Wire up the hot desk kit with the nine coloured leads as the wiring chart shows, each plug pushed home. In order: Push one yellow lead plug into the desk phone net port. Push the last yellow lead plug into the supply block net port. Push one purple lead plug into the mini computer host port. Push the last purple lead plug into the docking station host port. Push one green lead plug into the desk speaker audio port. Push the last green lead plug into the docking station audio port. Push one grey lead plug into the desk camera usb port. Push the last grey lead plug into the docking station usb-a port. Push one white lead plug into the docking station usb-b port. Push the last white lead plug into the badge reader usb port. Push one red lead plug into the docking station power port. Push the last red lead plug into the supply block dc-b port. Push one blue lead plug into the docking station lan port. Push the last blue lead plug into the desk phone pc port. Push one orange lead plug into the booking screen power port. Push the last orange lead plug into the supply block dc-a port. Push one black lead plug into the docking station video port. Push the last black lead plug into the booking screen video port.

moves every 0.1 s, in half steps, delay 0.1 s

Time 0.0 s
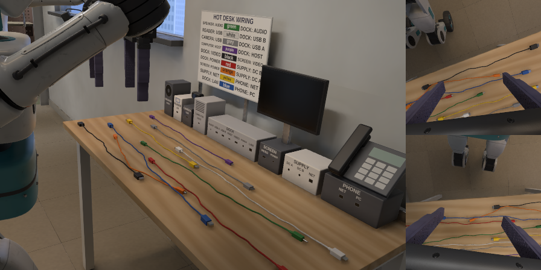C520 R463557472500600500462500593128e475503399 L416570557500600500462500593128e341510554

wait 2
L497504503500498500500
L493510508501492498500
L492518512501488498500
L489524515501484498500e486532510
L488532517501482498500e485542514
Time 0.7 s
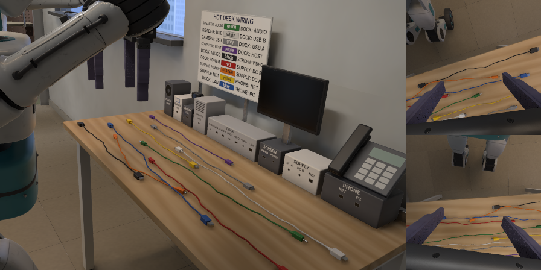C520 R463557472500600500462500593128e475503399 L414575560502600501453500588128e338515555

L490540518501480498500e485546514
L493546517501478498500e487552515
L498552512499478497500e493560517
L507556504501478496500e498568518
L518560497503478497500e511566520
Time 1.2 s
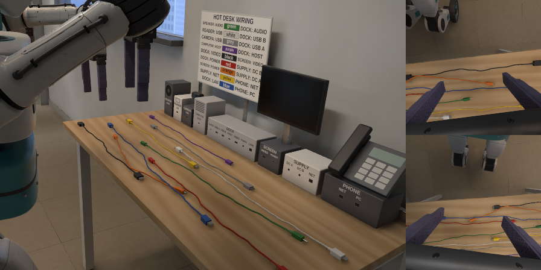C520 R463557472500600500462500593128e475503399 L413587563504600501437502578128e336531560

L528558490503482497500e523566522
L538554485504486495500e534568525
L551548478506488494500
L561540471509490492500e554554523
L566532468511492491500e563544520
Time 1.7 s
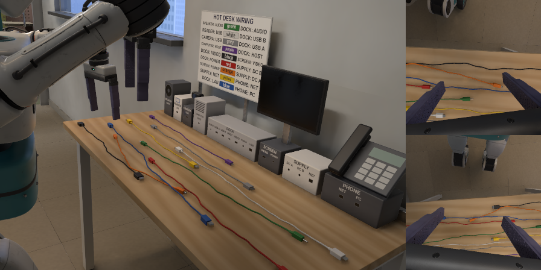C520 R463557472500600500462500593128e475503399 L427602557510599508426502567128e346548566

L571520466516496488500e571528516
L574508464519498487500e571516514
L574498464519500485500e572508510
L569492465520502483500e567500506
L564486468518502483500e569492500
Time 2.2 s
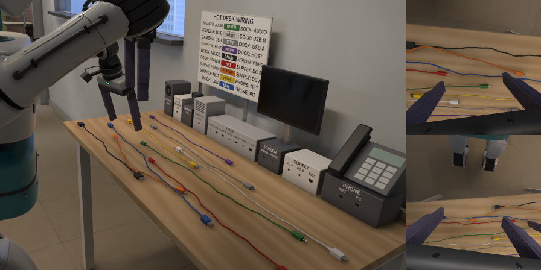C520 R463557472500600500462500593128e475503399 L445603548521595524425500567128e367553569

L559480470518502483500e561484500
L552478474518504483500e551480499
L543478476517504484500e547478496
L536478480514502488500e540480498
L528480485510502488500e528482496
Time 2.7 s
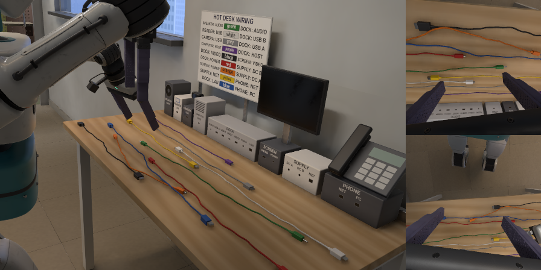C520 R463557472500600500462500593128e475503399 L458597541535586538427499568128e382547568

L520486489509502490500e520486496
L513490493506502494500e511490499
Le505494497
hold
hold
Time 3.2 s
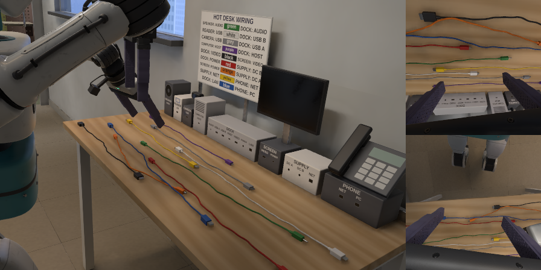C520 R463557472500600500462500593128e475503399 L461595539540582542428500569128e385545567

hold
L500500500
R506504494501500498460
R517514480502502492460
R530524463506506487460
R543530450507506485500
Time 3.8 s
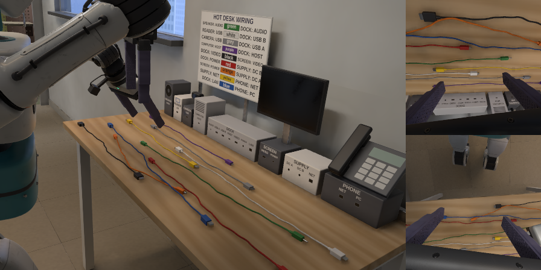C520 R467560468506600502464500593118e477503393 L461595539540582541428500569128e385545567

R554538439507506483460
R562546427505506483460e517516411
R569550419506508481460e513520405
R570550417506508481460e509528404
R570552417503506482460e504536407
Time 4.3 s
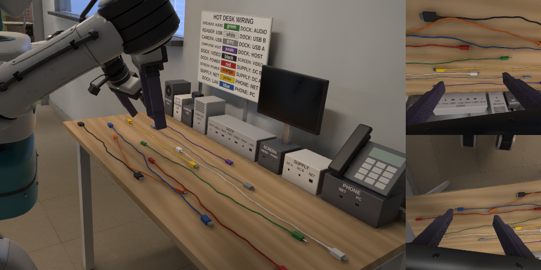C520 R484572447523597508470499595062e481509368 L461595539540582541428500569128e385545567

R572552417504506480467e497540409
R570552417504508480500e490542409
R570552417504508480500
R566548422504506480500
R559544430504506480500
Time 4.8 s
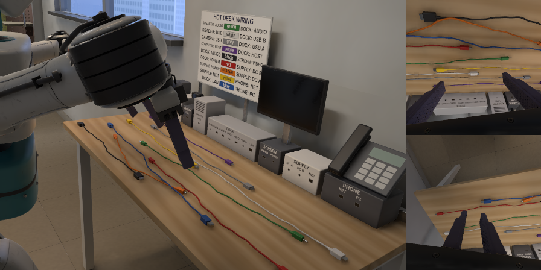C520 R501586427539592510476500597029e477522343 L461595539540582541428500569128e385545567

R552538441504508480500
R543532450504508480500
R533522462503506484500
R523516474502504488500
R513508485500504492500
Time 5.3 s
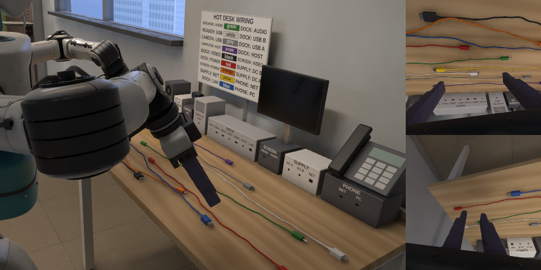C520 R513595412555583511481500598029e472532330 L461595539540582541428500569128e385545567

hold
R500500500
hold
hold
B504500503
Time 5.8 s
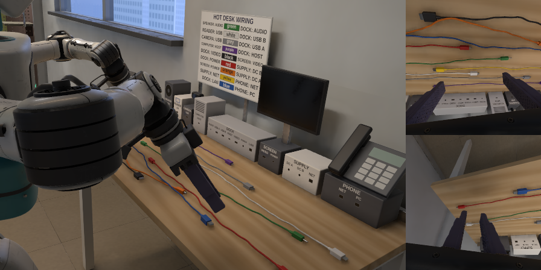C520 R514595411556582510483500598029e472532330 L461595539540582541428500569128e385545567

R500500500 B516500513
B530501524
B537501528
B532501524
B518500514
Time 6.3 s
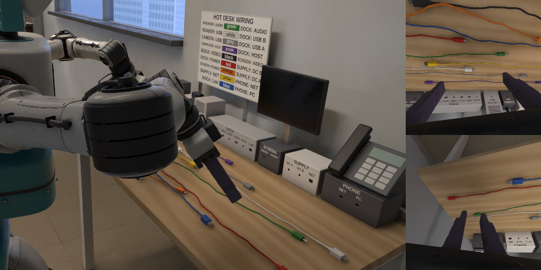C520 R527595426555582514476500597029e492532344 L466596550537582544423500564128e387545573

B506500510
B503500518
B507500533
B513501548
R501502504 L499502502 B516501559
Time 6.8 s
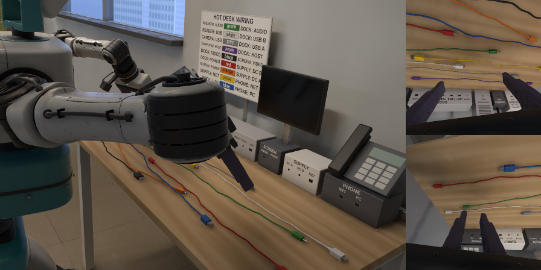C520 R532595440554582519467500595029e505532356 L460595558533582547418500557128e377545574

R501500504500498500500 B518501566
L497500501 B519501568
B518501565
B515501558
B512500547
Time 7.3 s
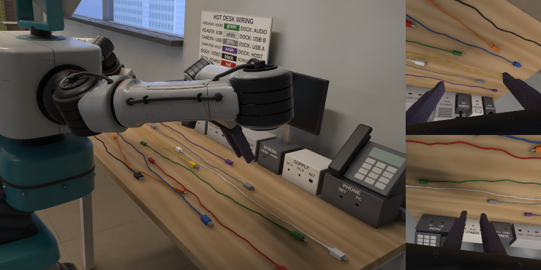C520 R534595484547582533443500582029e530532392 L433595578519582554406500533128e352545571

R499500497 L501498498 B509500533
L503500499 B505500516
R501500496 L504500499
hold
hold
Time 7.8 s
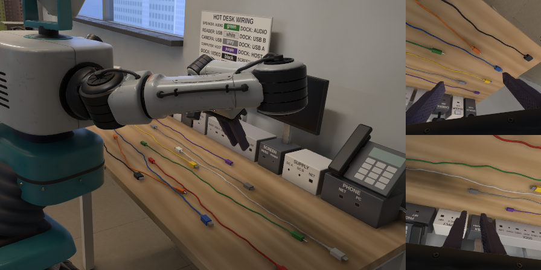C520 R533595493545582536438500578029e534533401 L427595581516582555404500527128e346545570

hold
R497502503500502500496 L499502504500498500460
R488508513500514500500 L501506517500490500460
R479514527499526502500 L501514536497482501460
R469518541497538503500 L502522561496474501460
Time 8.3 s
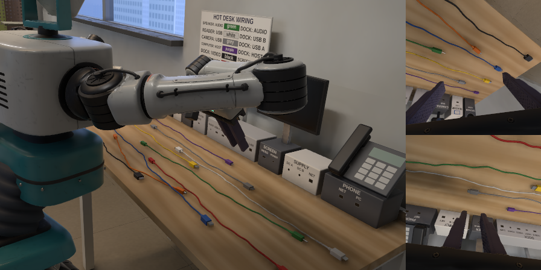C520 R531597496548582531446500584029e536530411 L427597585511582556402500520105e348546570

R462520547497548503500 L503526578496466499460
R457520550499552502500 L502530595498464499460
R457520550501552503500 L503530606497464501460
R458520548501552503500 L504532610498464499500e544506507
R458518548499550502500e452510609 L504534610499464497500
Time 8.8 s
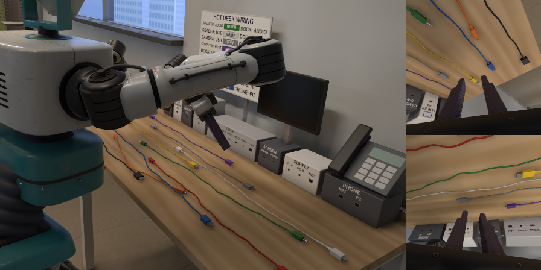C520 R521602508554584507487500599025e529529449 L428604608494584553401499489025e359549572

R457518550499550502500e444504600 L504534602499464497500
R457520550501550503500e436498591 L504538589499464497500
R460524548501550503500e438510577 L503540570499464497500
R462522549503550503500e433514574 L503538551499466497500
R461526546503550503500e432516565 L503530532499474497500
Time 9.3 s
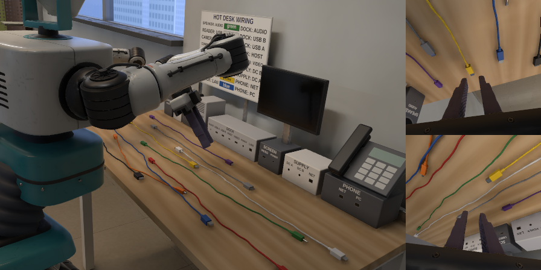C520 R510607522549585480536501593025e511532474 L429615632477586545410499455025e378552572

R462528547503550503500 L501522517501482498500
R466532542504550501500 L502512507
R472536535504550501500
R482532526504538501500 L501498503500500500500
R490524514502526501500 L499498502
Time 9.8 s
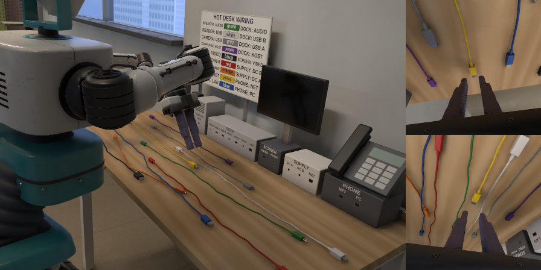C520 R500616533533586461575501566025e494543488 L429619636473587542416500446025e382554571

R498512506502514501500
R501504503
hold
hold
R505518497500506500500 L497520503500496500500
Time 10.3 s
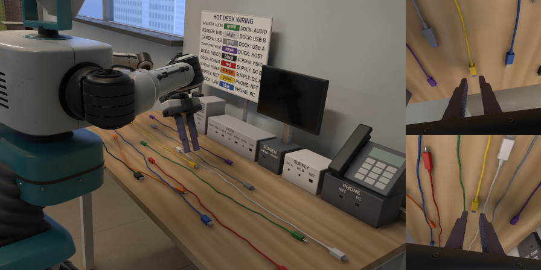C520 R499619534529587459581501559025e492545489 L429619636473587542416500446025e382554571

R506536494500512500500 L494538505500492500500
R506542495 L495542503500494500500
R502536501 L499536502
R498528499 L500528500
R500520500 L500520500
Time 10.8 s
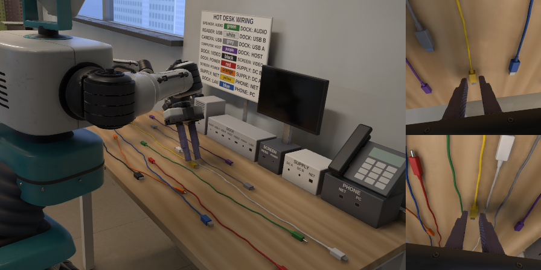C520 R500627533527586458584501555025e490551489 L429628636471587541418500442025e385558570

R502512501 L500510500
R500506500 L500506500
L500504500
R500500500
hold
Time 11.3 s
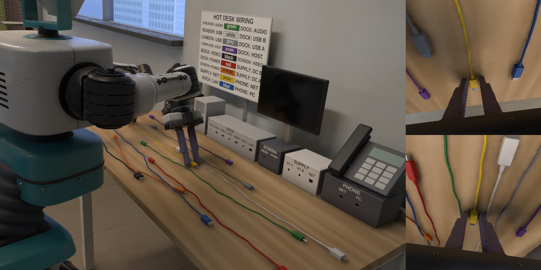C520 R500630533527587458584500555025e490552489 L429630636471587541418500442025e385559570

R500500500500502500474 L500500500500500500474
hold
R500500500500500500500
hold
hold
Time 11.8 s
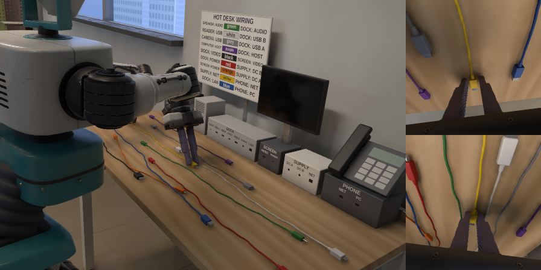C520 R500630533527587458584500554015e490552489 L429630636471587541418500442015e385559570

hold
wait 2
R501480504500496500500
R502462507500492500500
R503452509500480500500
R505450510500468500500 L500496500
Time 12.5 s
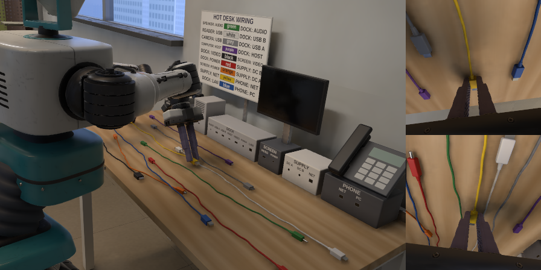C520 R501623534530587460579500561015e491548489 L429630636471587541418500442015e385559570

R508448509500460500500 L501480496
R512450508500456500500 L504460493500502500500
R516452509500456500500 L509440484500508500500
R522454509499456502500 L515428471500514500500
R531462508497456501500 L524428455500516500500
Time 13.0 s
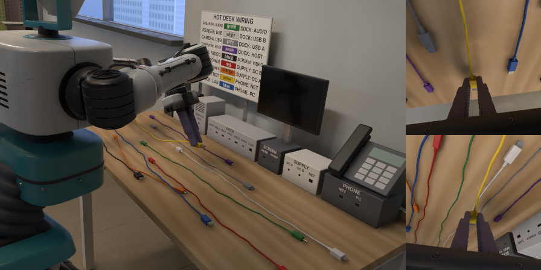C520 R505609537544587476548500588015e500535484 L431618633474587543415501448015e380554571

R541474504498456499500 L534436437499518502500
R547490502500454500500 L541456421499518502500e493474502
R552498501500454500500 L544480411497518501500
R552500499500456500500 L547498408497518501500
R550496501500458500500 L547508408498518499500
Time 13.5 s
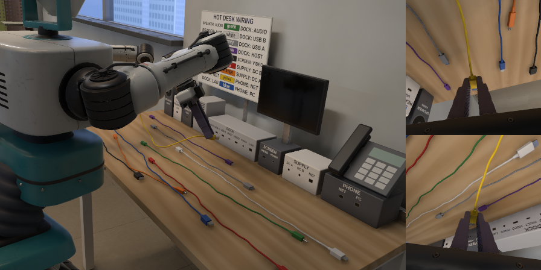C520 R516606538550587494510501599015e512529473 L440607614481586547408500462015e379550572

R539490502500466500500 L544512411500518500500
R524486503500476500500 L542510417499518502500
R510492503 L535502429497518501500e525500495
R504498501500498500500 L528496442498518499500e516496496
L521494460498514499500e509492499
